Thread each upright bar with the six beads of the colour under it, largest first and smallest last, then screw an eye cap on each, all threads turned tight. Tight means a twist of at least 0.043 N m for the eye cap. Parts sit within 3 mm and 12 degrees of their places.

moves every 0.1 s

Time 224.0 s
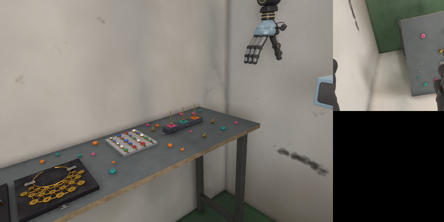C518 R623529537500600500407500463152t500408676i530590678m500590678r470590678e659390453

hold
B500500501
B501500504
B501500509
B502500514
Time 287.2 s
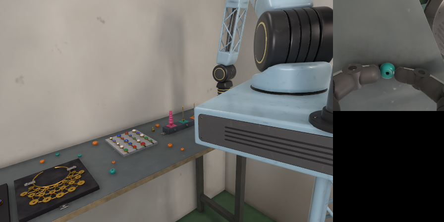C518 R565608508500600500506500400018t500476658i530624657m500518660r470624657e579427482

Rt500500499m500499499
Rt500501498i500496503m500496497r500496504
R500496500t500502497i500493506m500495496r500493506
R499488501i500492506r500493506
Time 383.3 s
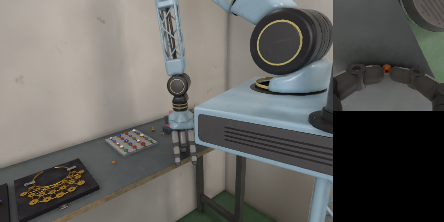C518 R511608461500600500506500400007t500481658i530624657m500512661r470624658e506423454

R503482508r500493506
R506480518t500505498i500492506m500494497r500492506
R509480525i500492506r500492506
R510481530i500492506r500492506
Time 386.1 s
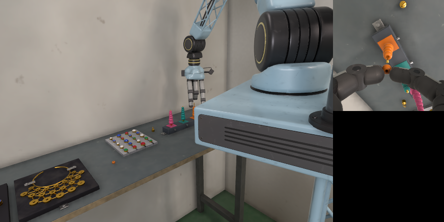C518 R532577536496600501506501400006t500482658i530595677m500512660r470594676e578418474

R500513500
R500509500
R500506499
R500505499
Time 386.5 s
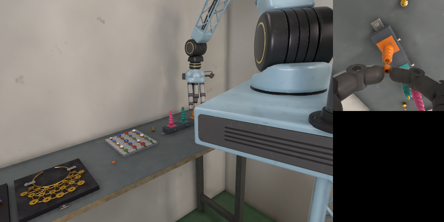C518 R532580536494600501506501400006t500482658i530595677m500512660r470594676e579421477

R500506500
R500510500
R500512500
R500509500
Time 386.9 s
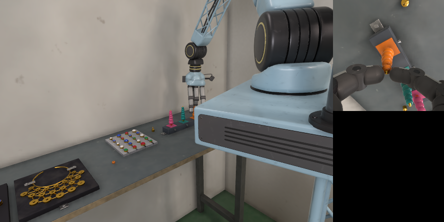C518 R532584536494600501506501400006t500482658i530595677m500512660r470594676e578423478

hold
hold
hold
R500501500t500502499m500497498
Rt500499500m500499500
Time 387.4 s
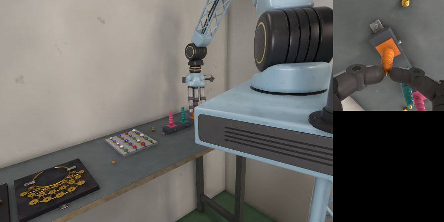C518 R532585536494600501506501400006t500482658i530595677m500511660r470594676e578424479

R500500500m500501500
R500496500t500499500
R500490499t500498500m500502500
R497483497t500496500i500514493m500506500r500514493
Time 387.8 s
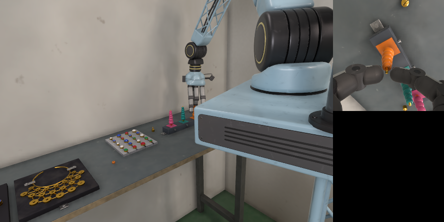C518 R532583536494600501506501400009t500480658i530595677m500513661r470595676e578423478

R486478486t500493500i500519490m500509500r500520489
R473478475500498499500m500510500r500522487
R462485465500497499500i500512491r500516489
R458494462500497499500t500499500i500508493r500511491e467484486
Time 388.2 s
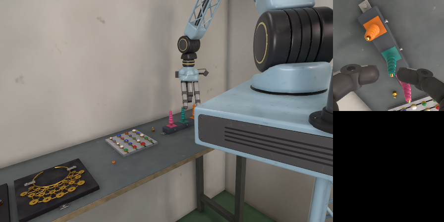C518 R521575525495600501508502400025t500475658i530614666m500523661r470619662e573415472

R458501460500497499500i500509493r500507494e465489489
R458504460499497499500i500509493e465492492
R458506460499497500500i500506495r500503498e465495493
R458508461499497500500e464497494
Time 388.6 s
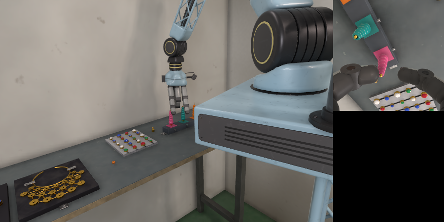C518 R505577509496600501512501401025t500475658i530623658m500523661r470625657e559411467

R459510461500496499500i500501499e464500493
R459510461500496499500i500503497e463501493
R458511461499496500500i500504496e461502492
R459511461499497500500r500502498e460503492
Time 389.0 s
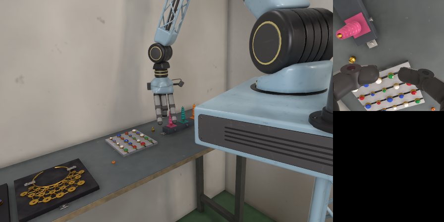C518 R492581495497600501517501401025t500475658i530622659m500523661r470623659e543411463

R459513461500497499500e459505491
R459513461500496499500i500504496e459506490
R459514461500496499500e458508489
R459514462500496500500e458508487
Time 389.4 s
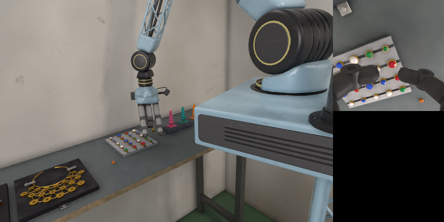C518 R474587477498600501522501403025t500475658i530622660m500523661r470623659e527414458

R460515462500497500500e458510486
R460515462499497499500e458511485
R460516462499497499500
R460517462500497500500
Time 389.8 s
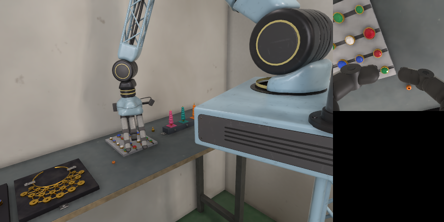C518 R458593461500600500526500404025t500475658i530622660m500523661r470623659e510418452

R461519462500497500500
R461519464500497500500
R468519470500497500500
R475517476500498500500
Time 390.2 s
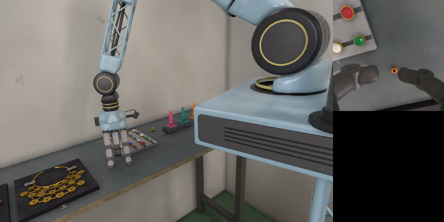C518 R445601447500600500530500405025t500475658i530622660m500523661r470623659e494425444

R484513484500499500500
R491510491
R496506497
hold
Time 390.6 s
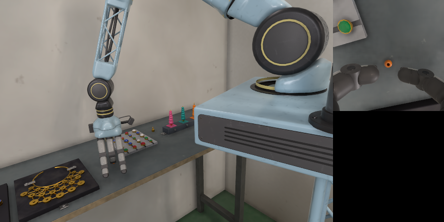C518 R441605443500600500531500405025t500475658i530622660m500523661r470623659e489429441

hold
hold
R501507499500499500500t500504499i500503497m500496499r500502498
R502513499t500505499m500494499
R501514499
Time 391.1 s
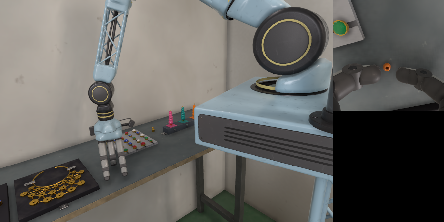C518 R442608443500600500532500405019t500478658i530621660m500520660r470622659e487431441

R500509501t500504500m500495500
R500504501m500495500
Rt500503500
Rt500504500m500495500
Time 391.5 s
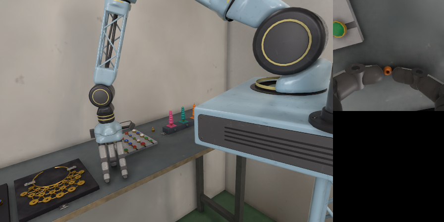C518 R442610443500600500532500405010t500481658i530621660m500514660r470622660e486433442

Rt500504500m500495501
Rt500504500
Rt500501500m500498500
Rt500501499i500503497m500497498r500502498
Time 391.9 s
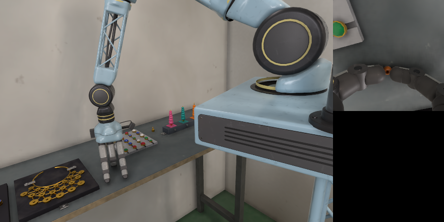C518 R442609443500600500531500405005t500483659i530621660m500512661r470622660e486433442

R501496500t500502497i500499500m500495496r500499501
R502488501t500502498i500497503r500496504
R509479508t500504498i500496503m500494497r500494505
R522473521500501500500i500496503r500493506
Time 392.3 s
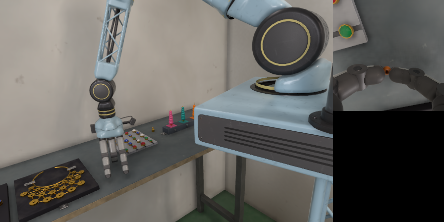C518 R443605444500600500531500405005t500483658i530616664m500511660r470618663e489429442

R533473532500502500500i500494504r500492506
R538475537500503500500i500492505
R539479537500503500500i500492505r500494504
R539481537500503500500i500492505
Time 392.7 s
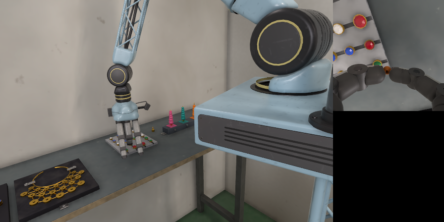C518 R458594460500600501528501404005t500483658i530607670m500511660r470609669e504421450

R539482538499504500500i500492505r500496502
R540483538499504500500i500493504r500496502
R540484538500504500500r500495503e539489513
R540485538500503499500r500494503e537489510
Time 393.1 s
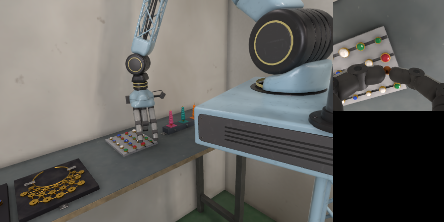C518 R473587476499600500523500403005t500483658i530600674m500511660r470604672e521416457

R539485538500503499500
R540486539500504500500i500498501r500496502
R541486539500504500500r500496502
R540486538500504500500
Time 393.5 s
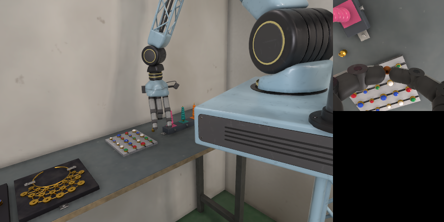C518 R489582492500600500518500402005t500483658i530599675m500511660r470599675e537412462

R540487538500503500500
R540488538501503500500
R541488539501504499500
R541488539500504499500i500499500r500498500
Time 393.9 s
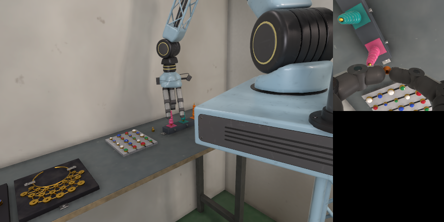C518 R504577508500600500513500401005t500483658i530598675m500511660r470597676e552411465

R541489539500503500500
R541490539500503500500
R541491538500503500500i500497501r500499500
R540493538500503500500
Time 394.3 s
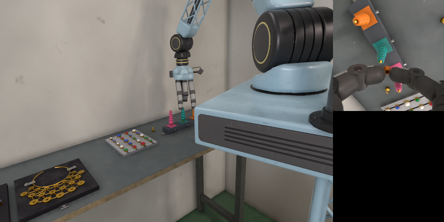C518 R520573524500600499509499400005t500483658i530596676m500511660r470595676e566413469

R538495536501503500500
R532497530
R522500522
R514504514500501499500
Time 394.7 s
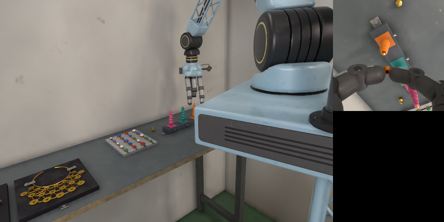C518 R530572535499600500507500400005t500483658i530595676m500511660r470594676e574416472

R508505508
hold
hold
R500500500
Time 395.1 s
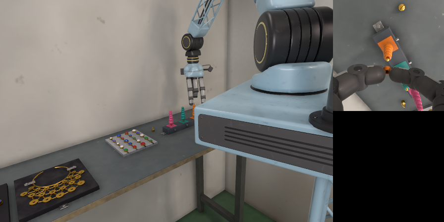C518 R532573537500600500506500400005t500483658i530595676m500511660r470594676e575417473

hold
R500501500
R499508500
R499515500
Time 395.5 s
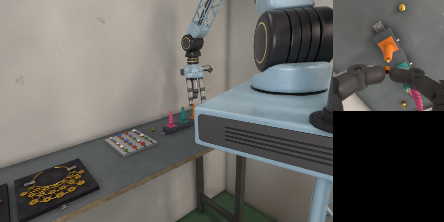C518 R532575537500600500506500400005t500483658i530595676m500511660r470594676e575417474

R500518500
R500513500
R500508499
R500506500
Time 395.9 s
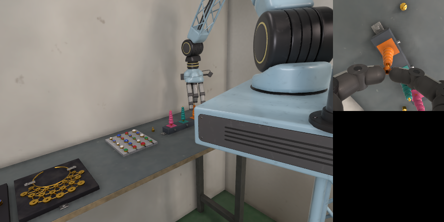C518 R532580537500600500506500400005t500483658i530595676m500511660r470594676e574421477

R500506500
R500505500
R500505500
R500504500
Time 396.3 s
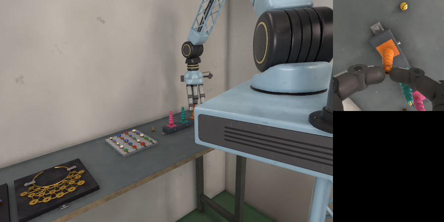C518 R532582537500600500506500400005t500484658i530595676m500511660r470594676e573422478

hold
hold
hold
R500501500t500503498m500495497
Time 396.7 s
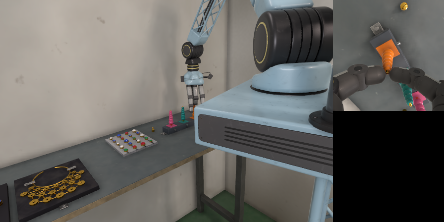C518 R532583537500600500506500400005t500484658i530595676m500512661r470594676e573422478

Rt500501499m500498499
R500500500t500499500m500501500
R500497500
R502490500t500498500m500501500
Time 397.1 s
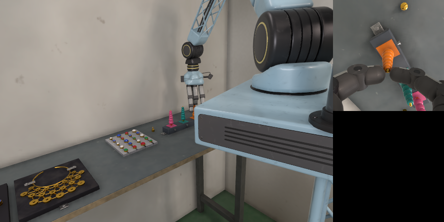C518 R532582537500600500506500400006t500483658i530595676m500512661r470594676e573422478

R506487498500499500500t500497500i500511494m500505500r500511495
R521500494500494500500t500494500i500519489m500508500r500520489
R537519488500490501500t500491500i500522487m500510500r500517490
R546535486500487501500t500492500i500519488m500509500r500516489
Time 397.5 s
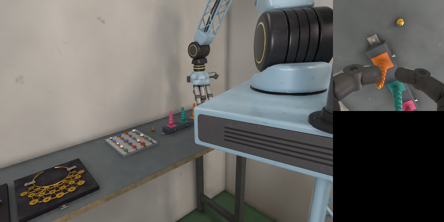C518 R540583535500600500513500401017t500478658i530611667m500519660r470610668e579421477

R543539488500486500500t500495500i500511492r500512492e522517511
R532537490500487500500i500507494e517520513
R521532493500491500500i500504496r500507495e519521512
R514524496500494500500i500503497e516518510
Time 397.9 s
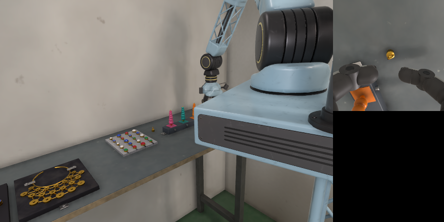C518 R555599531499600500531500405028t500473658i530623658m500524661r470623659e588429482

R507517498i500502498e507512508
R501509499r500502498e500506504
Re498501501
hold
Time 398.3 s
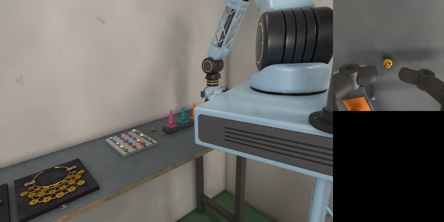C518 R556602531499600500533500405028t500473658i530624657m500525661r470623659e589432484

hold
R500500500500499500500r500503497
hold
hold
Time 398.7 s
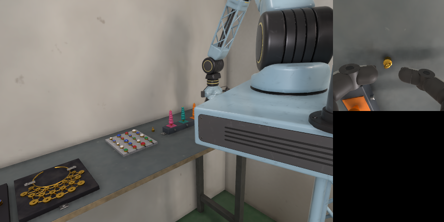C518 R556602531499600500533500406028t500473658i530624657m500525661r470623659e590432484

R500511500t500504500m500496500r500502498
R500522500t500505500m500494500
R500524500500500499500t500505500
R500516501t500504500m500494500
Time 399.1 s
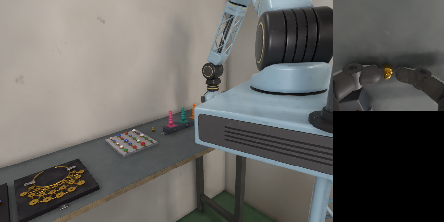C518 R556609531500600499533500406020t500477658i530624657m500520661r470622660e588437487

R500507500t500503500m500494500
Rt500503500m500494500
Rt500503500m500495500
Rt500504500m500495500
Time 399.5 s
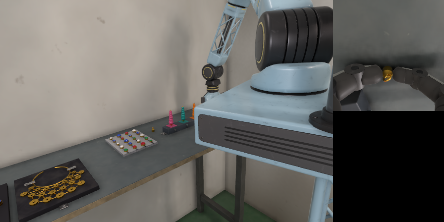C518 R556610531500600500533500406013t500480658i530624657m500515660r470622660e587438488

Rt500500499i500499501m500498499
Rt500502498i500496504m500495497r500499500
Ri500493506m500494497r500494505
R500497500t500503499i500492506r500492507
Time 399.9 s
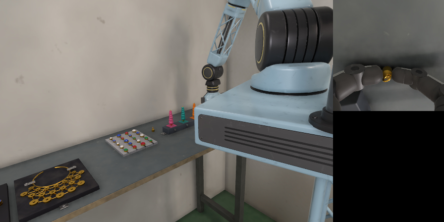C518 R556610531500600499533499406011t500480657i530621660m500514659r470620661e587438488

R500489500t500503499i500492506r500490507
R498475501501497500500t500504499i500492506m500495498r500491507
R496461500501493500500i500492505r500493505
R493451498501490500500i500492505r500492505e523474476
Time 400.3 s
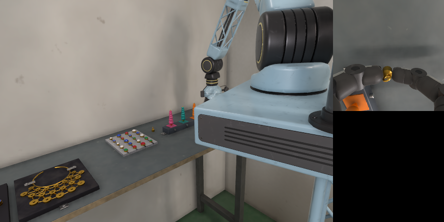C518 R555599531500600500539500408010t500480658i530610667m500514660r470610669e589432484

R487450497500488500500i500492505m500494498r500496502e526476475
R481453498500487500500i500492505r500498501e525483479
R472457497499486500500i500492505r500496502e516487484
R465463496499486500500i500491504m500494497r500495503e514494490
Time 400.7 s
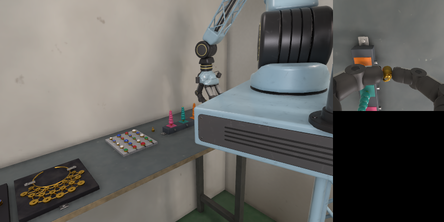C518 R546581529501600501555500417010t500480658i530601673m500514660r470604672e598424475

R459470496499486501500i500492504e503497496
R454479495500486501500r500496502e492500502
R449487495500486500500
R452495494500488500500
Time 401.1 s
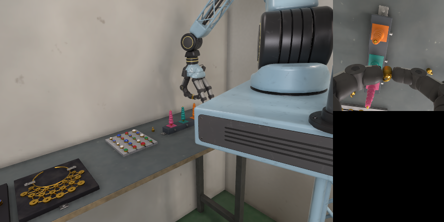C518 R528573526501600501570500429010t500480658i530595676m500514660r470599675e595423475

R460501496499491500500r500498501
R472504497500494501500
R481505498500496501500
R490505498
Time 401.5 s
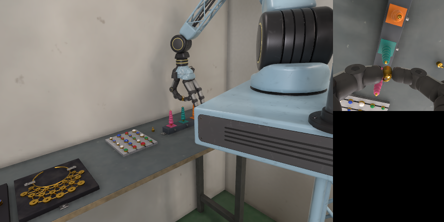C518 R517574525500600500576500435010t500480658i530595676m500514660r470598675e588425479

hold
R500501500
hold
hold
